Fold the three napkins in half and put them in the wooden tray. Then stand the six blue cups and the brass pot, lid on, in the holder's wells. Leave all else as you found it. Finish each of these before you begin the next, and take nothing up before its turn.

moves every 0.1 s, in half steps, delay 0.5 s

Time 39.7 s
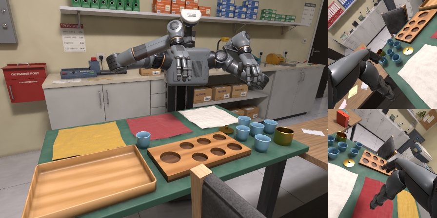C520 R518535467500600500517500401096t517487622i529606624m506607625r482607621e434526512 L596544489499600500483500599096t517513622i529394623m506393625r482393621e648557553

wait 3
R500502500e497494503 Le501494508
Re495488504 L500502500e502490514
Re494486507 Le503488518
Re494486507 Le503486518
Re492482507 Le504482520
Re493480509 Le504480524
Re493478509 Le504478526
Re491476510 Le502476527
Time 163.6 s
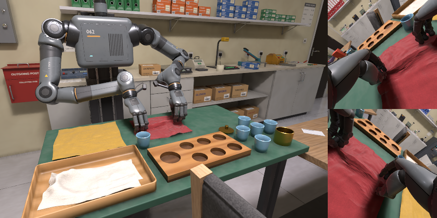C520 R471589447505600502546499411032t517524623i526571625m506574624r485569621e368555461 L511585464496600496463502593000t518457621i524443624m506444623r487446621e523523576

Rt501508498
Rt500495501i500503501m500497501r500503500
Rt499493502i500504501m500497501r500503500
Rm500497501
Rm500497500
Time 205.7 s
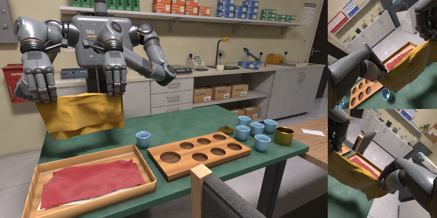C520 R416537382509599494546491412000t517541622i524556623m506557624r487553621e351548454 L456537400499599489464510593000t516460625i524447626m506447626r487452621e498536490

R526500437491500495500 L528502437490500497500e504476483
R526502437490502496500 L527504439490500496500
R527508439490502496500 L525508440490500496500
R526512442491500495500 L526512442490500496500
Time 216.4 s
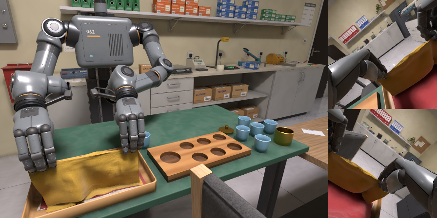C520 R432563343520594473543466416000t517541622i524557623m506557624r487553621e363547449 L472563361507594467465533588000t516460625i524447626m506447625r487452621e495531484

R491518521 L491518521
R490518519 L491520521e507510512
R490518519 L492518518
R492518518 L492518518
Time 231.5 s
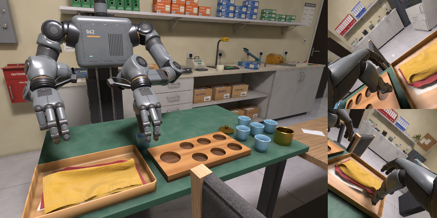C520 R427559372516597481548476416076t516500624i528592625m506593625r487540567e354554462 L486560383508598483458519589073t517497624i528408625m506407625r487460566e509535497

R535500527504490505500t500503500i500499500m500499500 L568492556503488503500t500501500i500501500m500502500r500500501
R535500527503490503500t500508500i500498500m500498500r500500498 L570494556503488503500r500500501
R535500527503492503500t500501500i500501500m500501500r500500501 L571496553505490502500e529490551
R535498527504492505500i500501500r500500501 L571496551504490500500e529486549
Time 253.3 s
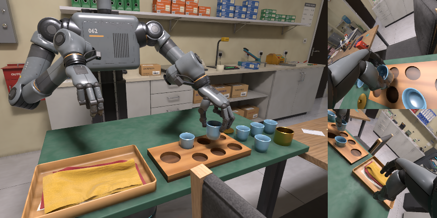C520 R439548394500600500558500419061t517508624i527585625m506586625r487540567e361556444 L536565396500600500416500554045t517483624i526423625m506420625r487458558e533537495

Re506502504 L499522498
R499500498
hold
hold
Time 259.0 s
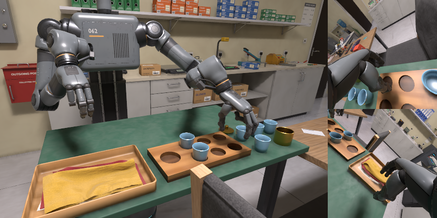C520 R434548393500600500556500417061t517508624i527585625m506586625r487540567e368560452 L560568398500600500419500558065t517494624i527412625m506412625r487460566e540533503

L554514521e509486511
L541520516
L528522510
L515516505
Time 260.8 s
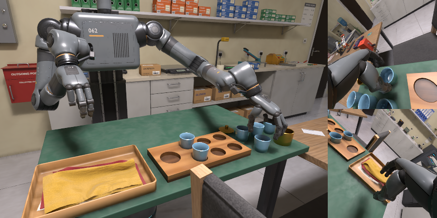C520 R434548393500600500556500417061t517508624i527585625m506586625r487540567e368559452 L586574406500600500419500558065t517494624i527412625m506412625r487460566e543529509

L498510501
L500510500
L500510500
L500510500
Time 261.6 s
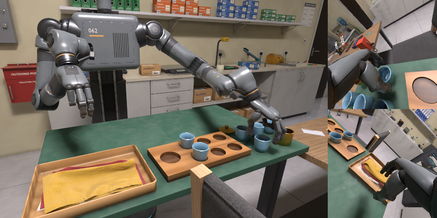C520 R434548393500600500556500417061t517508624i527585625m506586625r487540567e368559452 L586578406500600500419500558065t517494624i527412625m506412625r487460566e542530509

L500504500502500499500
L500502500
hold
hold
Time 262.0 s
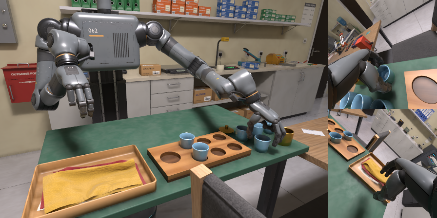C520 R434548393500600500556500417061t517508624i527585625m506586625r487540567e368559452 L586580406500600500419500558065t517494624i527412625m506412625r487460566e541531508

Lt500498500i500502500m500502500
Lt500496500i500501500
Lt500498500i500502500
Lt500497500m500502500
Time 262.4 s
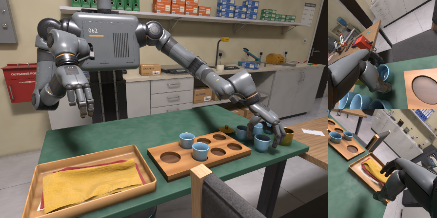C520 R434548393500600500556500417061t517508624i527585625m506586625r487540567e368559452 L586581406500600501419500558064t517493624i527413625m506413625r487460566e541531508

Li500502500m500503500
Lt500498500i500501500m500501500
Lt500495500i500503500m500502500r500500498
Lt500499500i500501500m500501500r500500501
Lt500496500i500502500m500503500r500500499
Lt500499500i500502500r500500501
Lt500498500i500501500m500501500
Lt500495500i500503500m500502500r500500498
Lt500499500m500502500r500500501
Lt500498500i500502500r500500501
Lt500501500i500502500
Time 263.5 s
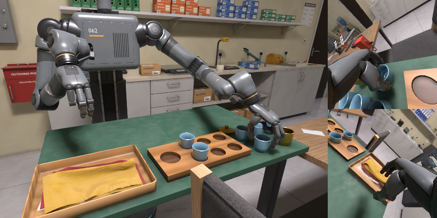C520 R434548393500600500556500417061t517508624i527585625m506586625r487540567e368559452 L586581406500600501419500558052t517487624i527417625m506418625r487460566e541531508

Lt500501500i500501500
Lt500499500i500502500m500502500
Lt500497500r500500499
Lt500494500i500502500m500503500r500500497
hold
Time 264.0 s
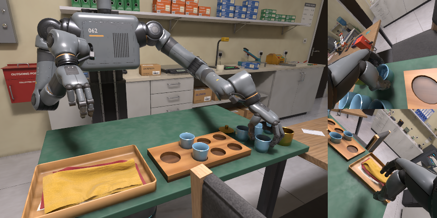C520 R434548393500600500556500417061t517508624i527585625m506586625r487540567e368559452 L586581406500600501419500558049t517485624i527419625m506420625r487460567e541531508

Lt500494499i500503499m500503499r500500497
Lm500504499r500500497
Lr500500497
Li500503500
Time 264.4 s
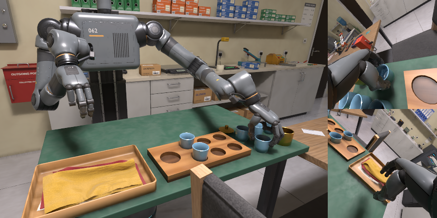C520 R434548393500600500556500417061t517508624i527585625m506586625r487540567e368559452 L586581406500600501419500558047t517485624i526421625m506421625r487460566e541531508

Lr500499498
hold
hold
hold
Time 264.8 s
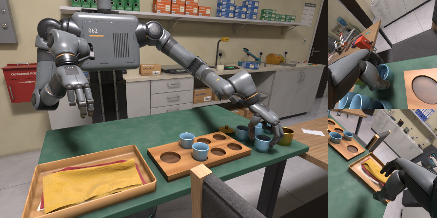C520 R434548393500600500556500417061t517508624i527585625m506586625r487540567e368559452 L586581406500600501419500558045t517484623i526422624m506422625r487460562e541531508

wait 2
L500484500t501493500r500500499
L498468501r500499499
L497458499
L493456499i500503500r500499499
L470462491
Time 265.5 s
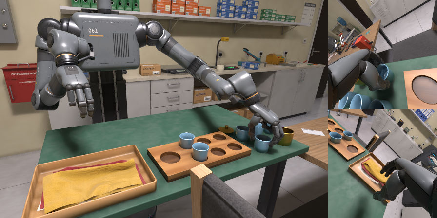C520 R434548393500600500556500417061t517508624i527585625m506586625r487540567e368559452 L586581406500600501419500558045t517484623i526422624m506422625r487459560e541531508

L446474485
L437486483e498506494
L437496483e494508492
L439500482e491512489
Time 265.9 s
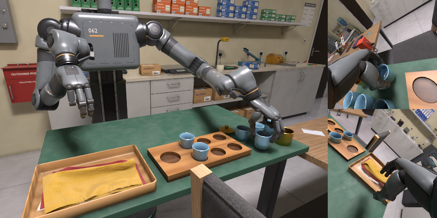C520 R434548393500600500556500417061t517508624i527585625m506586625r487540567e368559452 L586574406500600500419500558045t517484624i526422624m506422625r487458559e543529509

L437500483
L434500482
L434500482
L436502481
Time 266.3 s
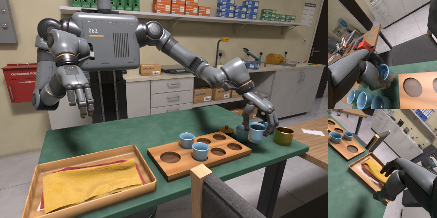C520 R434548393500600500556500417061t517508624i527585625m506586625r487540567e368560452 L574570403500600501419500558045t517484624i526422625m506422625r487457558e542530507

L439502482
L446504483
L451510486
L461514490
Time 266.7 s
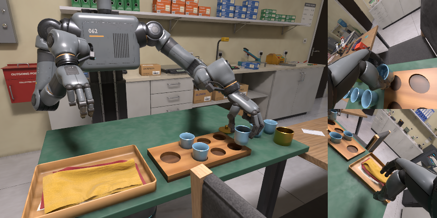C520 R434548393500600500556500417061t517508624i527585625m506586625r487540567e368560452 L560570399500600501419500558045t517484624i526422625m506422625r487457558e539534503

L474516494
L488510496
hold
L501500502
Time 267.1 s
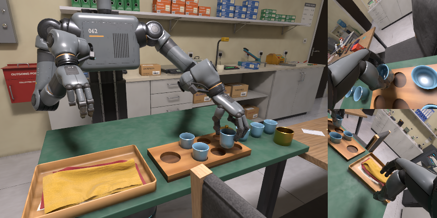C520 R434548393500600500556500417061t517508624i527585625m506586625r487540567e368560452 L547571395500600501419500558045t517484624i526422625m506422625r487457558e535537499

hold
hold
hold
L500500500
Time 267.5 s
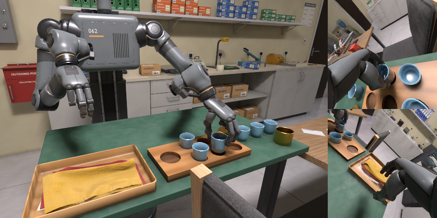C520 R434548393500600500556500417061t517508624i527585625m506586625r487540567e368560452 L542573394500600501419500558045t517484624i526422625m506422625r487457558e534538498

L500502500498500501500
L501504502
L503504503
L503504503e504496505
L501506502e503496503
L500508500e501500502
L500510500500498500500e498502501
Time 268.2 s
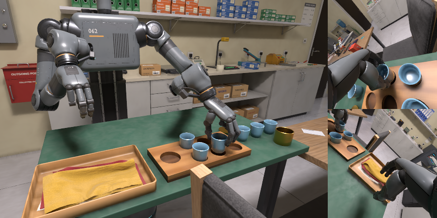C520 R434548393500600500556500417061t517508624i527585625m506586625r487540567e368560452 L542574394500600500419500558045t517484624i526422625m506422625r487457558e534539499

L500508500
L500508500
L498508501t499493499
L498508501
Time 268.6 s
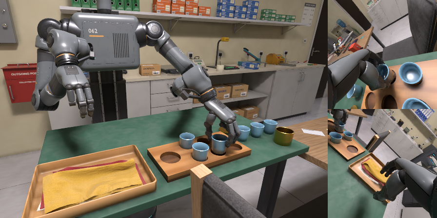C520 R434548393500600500556500417061t517508624i527585625m506586625r487540567e368560452 L543575394500600500419500558045t517484624i526422625m506422625r487457558e534538499

L500508500
L500508500
L500506500
L500500500
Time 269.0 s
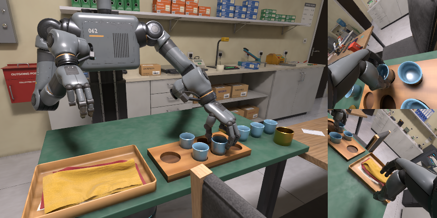C520 R434548393500600500556500417061t517508624i527585625m506586625r487540567e368560452 L543577394500600500418500558045t517484624i526422625m506422625r487457558e534539499

hold
L500500500t502494499
hold
hold
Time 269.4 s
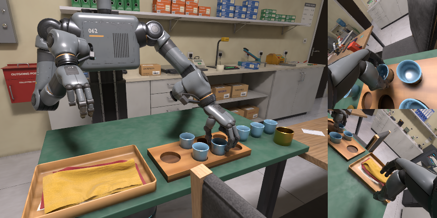C520 R434548393500600500556500417061t517508624i527585625m506586625r487540567e368560452 L543579394500600500418500558045t516484624i526422625m506422625r487457558e533539499

hold
hold
Lt500497500i500501500m500501500
Lt500501500i500499500m500499500
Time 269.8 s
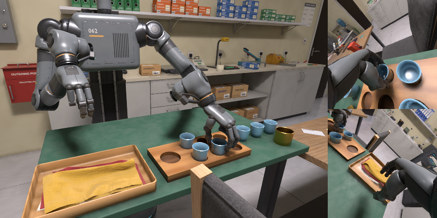C520 R434548393500600500556500417061t517508624i527585625m506586625r487540567e368560452 L543579394500600500418500558045t517484623i526422625m506422625r487457558e533539499

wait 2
Li500499500m500499500
Lt500502500i500497500m500497500
Lt500504500i500496500m500496500
Li500498500m500498500
Li500499500m500499500r500501504
Lr500502506
Lt500502500i500498500m500498500r500502506
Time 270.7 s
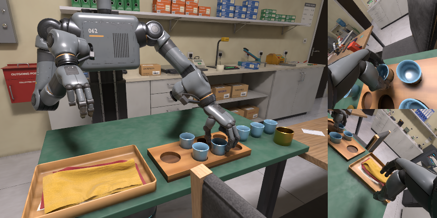C520 R434548393500600500556500417061t517508624i527585625m506586625r487540567e368560452 L543579394500600500418500558049t517485623i527420625m506420625r487457558e533539499

Lr500501504
Lr500500503
hold
Lr500500501
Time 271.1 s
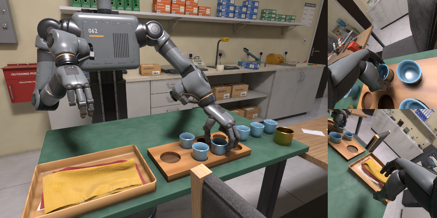C520 R434548393500600500556500417061t517508624i527585625m506586625r487540567e368560452 L543579394500600500418500558055t517489623i527418625m506418625r487459562e533539499

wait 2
L500484500
L501466502t500503500i500498500m500497500
L506454508i500497500
L516452517500496500500t500503500m500497500
L533466532500492500500
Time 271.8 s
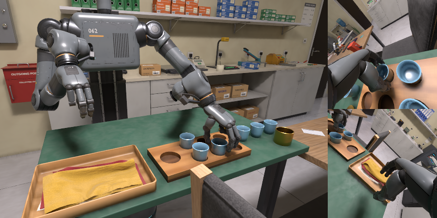C520 R434548393500600500556500417061t517508624i527585625m506586625r487540567e368560452 L543579394500600500418500558058t517491623i527416625m506416625r487460567e533539499

L549480547500490500500
L556492553500486500500
L557498555500482500500e514490544
L557500555500480500500
